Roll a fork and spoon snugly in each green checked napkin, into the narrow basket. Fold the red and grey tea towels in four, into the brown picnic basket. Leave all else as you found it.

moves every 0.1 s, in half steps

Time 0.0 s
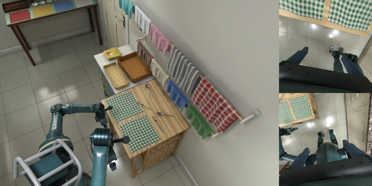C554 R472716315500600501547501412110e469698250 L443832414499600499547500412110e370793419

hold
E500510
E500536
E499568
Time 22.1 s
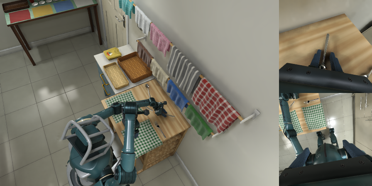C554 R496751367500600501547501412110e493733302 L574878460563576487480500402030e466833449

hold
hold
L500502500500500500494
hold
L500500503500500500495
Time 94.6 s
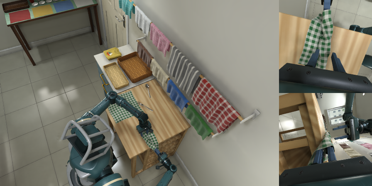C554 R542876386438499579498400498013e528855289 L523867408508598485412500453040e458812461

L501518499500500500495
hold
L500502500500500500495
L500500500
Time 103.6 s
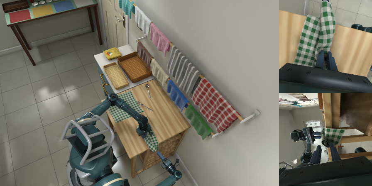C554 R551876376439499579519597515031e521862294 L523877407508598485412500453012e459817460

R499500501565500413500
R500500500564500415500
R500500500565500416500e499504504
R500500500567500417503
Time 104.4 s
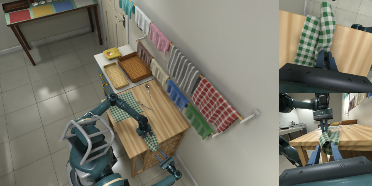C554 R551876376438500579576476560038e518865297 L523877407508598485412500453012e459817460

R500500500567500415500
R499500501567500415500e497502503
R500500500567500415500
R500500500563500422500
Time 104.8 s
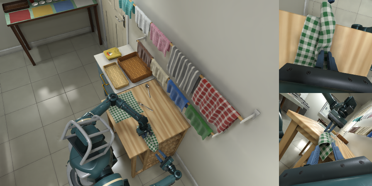C554 R551876376438500579541414532039e518866299 L523877407508598485412500453012e459817460

R500500500538500451500
R500502500515502481500
R500500500
R500500500500500500500
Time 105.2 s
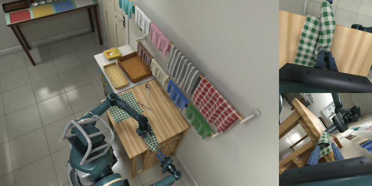C554 R551876376439500579527406521039e517866299 L523877407508598485412500453012e459817460

hold
hold
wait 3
R503500506500500500505
R505502510500500500509
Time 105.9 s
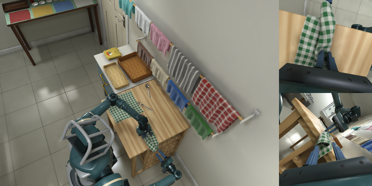C554 R551876376438500579527406521047e517866300 L523877407508598485412500453012e459817460

R503502514
R502502516
R499500516
R492500514
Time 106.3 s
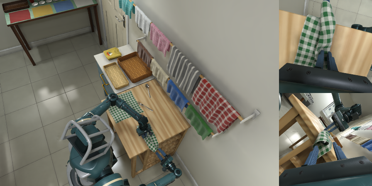C554 R551876379438500579527406521048e518865302 L523877407508598485412500453012e459817460

R488500516
R485502519
R486500517
R486500515
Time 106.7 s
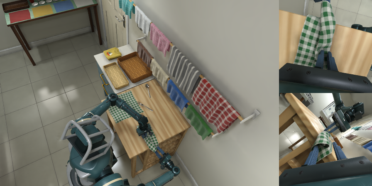C554 R548876383438500579527406521048e516866304 L523877407508598485412500453012e459817460

R489500512
R492500509
hold
hold
hold
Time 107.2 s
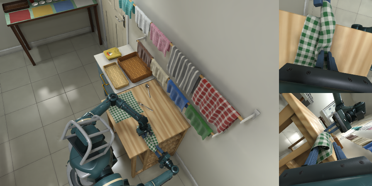C554 R547876385438500579527406521048e515867304 L523877407508598485412500453012e459817460

R500500500500500500495
R497500500
R493500502500500500495
R492500500500500500495
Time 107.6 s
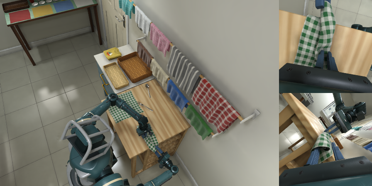C554 R546876385438500579527406521038e515868304 L523877407508598485412500453012e459817460

R493500502500500500495
R494498500500500500495
R494500500500500500495
R496500502500500500495
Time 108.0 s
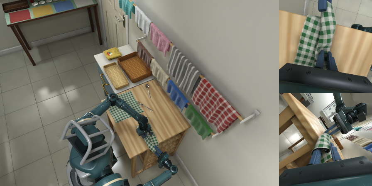C554 R544876385438500579527406521028e514869303 L523877407508598485412500453012e459817460

R496500502500500500495
R496500502500500500495
R497500500500500500495
R497500500500500500495
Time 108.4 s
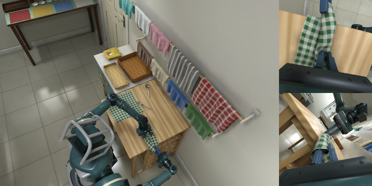C554 R544876385438500579527406521018e513869303 L523877407508598485412500453012e459817460

R499500501500500500495
R500500500500500500495
R500500500500500500495
hold
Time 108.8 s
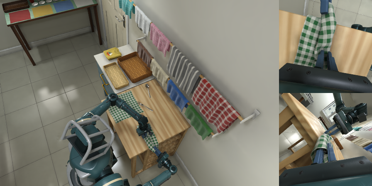C554 R544876385439500579527406521013e513869303 L523877407508598485412500453012e459817460

R499502499500500500496
hold
hold
R499502501497498500500
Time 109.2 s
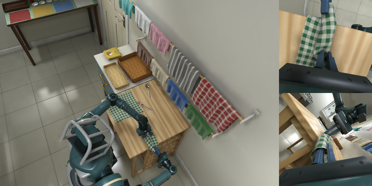C554 R543876385439499579527406520011e512869303 L523877407508598485412500453012e459817460

R499502501497498500497
R499502501497498500497
R500502500499498499497
hold
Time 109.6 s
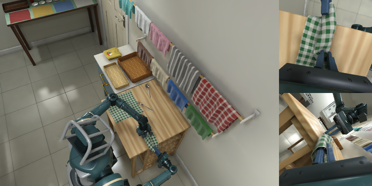C554 R543876385438499579527406520009e513869303 L523876407509598485412500453012e459817460

hold
hold
L499496501
L499486501
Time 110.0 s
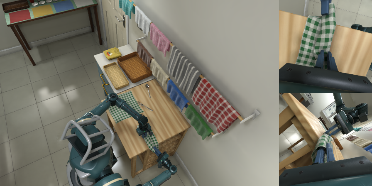C554 R543876385438500579527406520008e513869303 L523876407508598485412500453012e459817460

R500500500499500501497 L497476503
R500500500 L496468507500500500515
L493464519499500499500
L490464534496500499528
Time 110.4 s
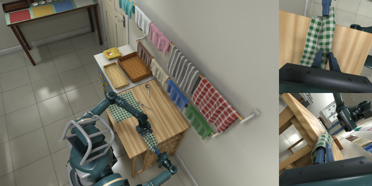C554 R543876385438499579528406520005e513869303 L522869409509598484412500453027e457814462

R500500500499500499497 L482464554494500497500
R500502500499500499504 L477466569494500497524e444482533
L475468576494500497500e440484531
L477470574494500497521e441488527
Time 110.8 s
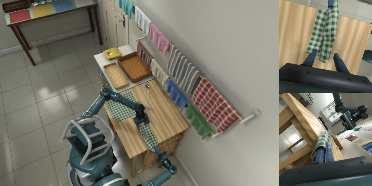C554 R543876385439499579528406520005e513869303 L517862424511597480412500453059e446811469

L480478559494500497500e455496518
L488486541e465494514
L495494520499500499500
L499498507
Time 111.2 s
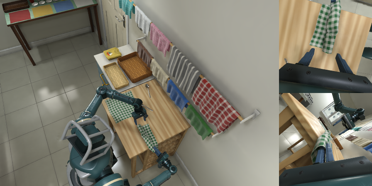C554 R543876385439499579528406520005e513870303 L515859431512597477412500453070e438810472

R500500500
hold
hold
R500500500489500512500
R501498501479500525500
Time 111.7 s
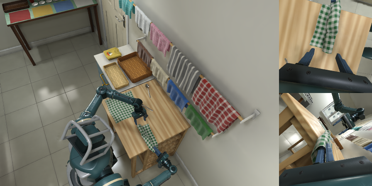C554 R543876385439499579531408523005e513870303 L515859431512597477412500453070e438810472

R503496503475500529500
R503496503475500529500e508492494
R503496503475500529500
R504496501475500529500
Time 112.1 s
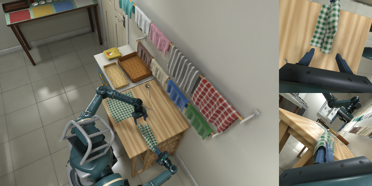C554 R544875386439499579550422538005e514869302 L515859431512597477412500453070e438809472

R503496500475500529500
R501496501477500530500
R501496501477500530500
R503496503478500529500
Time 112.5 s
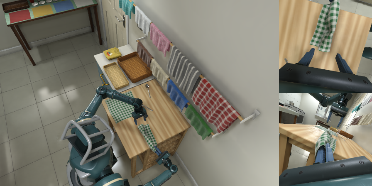C554 R544874386439500579565442549005e514868302 L515859431512597477412500453070e438810472

R503496503478500529500
R503496503477500530500
R503496503477500530500
R503496503477502530500
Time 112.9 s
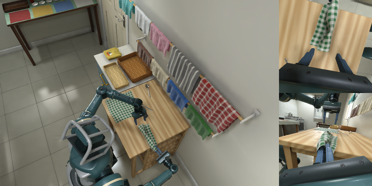C554 R545873386439500579575467557005e515868302 L515859431512597477412500453070e438810472

R503498503477502530500
R503498503477500530500
R504496504478500529500
R503496503478500529500
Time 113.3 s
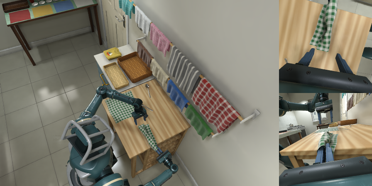C554 R546872387440499580580491560005e516867302 L515859431512597477412500453070e438809472

R503498503477500530500e508494494
R503498503477500530500
R503498503477500530500
R502498504478500529500
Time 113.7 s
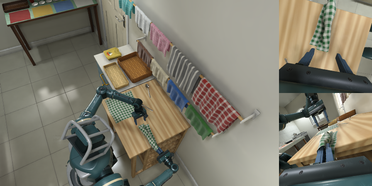C554 R546872388440500580578522558005e517866301 L515859431512597477412500453070e438810472

R503498503478502529500
R503498503477502530500
R503498503478500532500
R503498503478500532500
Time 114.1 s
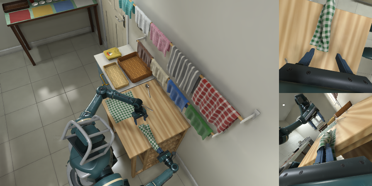C554 R547872388441500581572545553005e518866301 L515859431512597477412500453070e438810472

R503498503477500530500
R501498501478500529500
R503498503480502530500
R503500503478502532500
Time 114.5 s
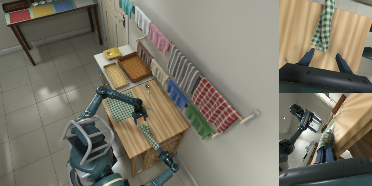C554 R547871389441500581558570542005e518865301 L515859431512597477412500453070e438810472

R501500501477500530500
R501498501478500529500
R503498503480500530500e508492494
R503498503478500532500
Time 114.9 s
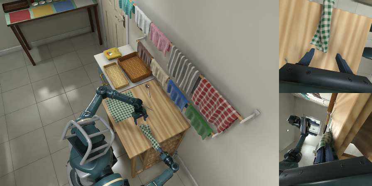C554 R548871389442500581542585531005e519864300 L515859431512597477412500453070e438810472

R503498503477500530500
R500500503478500529500
R501500501480502530500
R503500503478502532500
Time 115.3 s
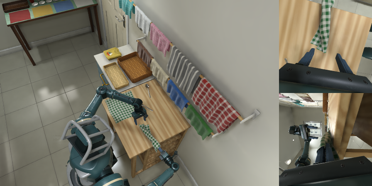C554 R548871390442500582519597514005e520863300 L515859431512597477412500453070e438810472

R503500503478500532500
R503498503480500527500
R501500501486500517500
R500500500
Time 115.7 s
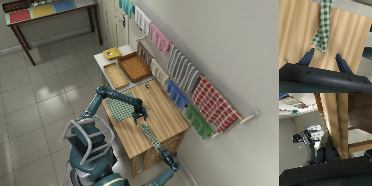C554 R549871391442500582500600500005e521863300 L515859431512597477412500453070e438810472

hold
hold
hold
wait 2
R501500501493500513500
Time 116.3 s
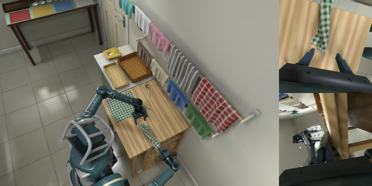C554 R549871390442500582499600499005e521863300 L515859431512597477412500453070e438810472

R501500501484500526500
R500498503478500532500
R501498501478502532500
R503500503480502530500
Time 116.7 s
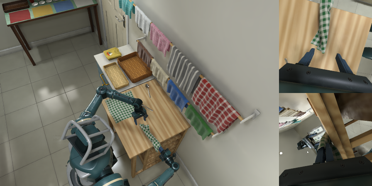C554 R549871391443500582479597486005e521862300 L515859431512597477412500453070e438810472

R501500501480500530500
R501500501480500530500
R501500501477500530500
R501500501477500530500
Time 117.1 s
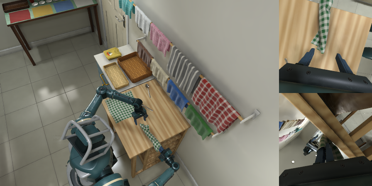C554 R550871391443500582456585470005e522862300 L515859431512597477412500453070e438810472

R501500501478500529500e508492494
R503502500480502530500
R503502500480502530500
R501500501478500532500
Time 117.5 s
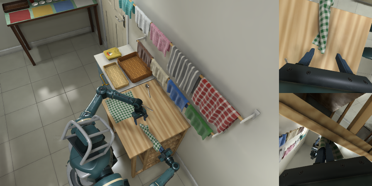C554 R550871391444499583440570460005e523861298 L515859431512597477412500453070e438810472

R501500501477500530500
R503500500478500529500
R503500500480500530500
R501500501480500530500
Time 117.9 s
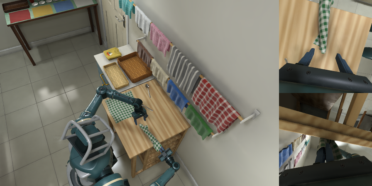C554 R550871392444500583426544449005e524860298 L515859431512597477412500453070e438810472

R501500501480502530500
R501500501478502532500
R501502501480500533500
R501500501481500532500
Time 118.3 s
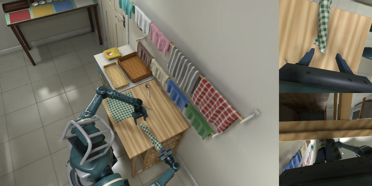C554 R551871392444500583418518445005e524860298 L515859431512597477412500453070e438810472

R501500501480502530500
R503500500480502530500e507492493
R503502500481500529500
R503500500488500519500
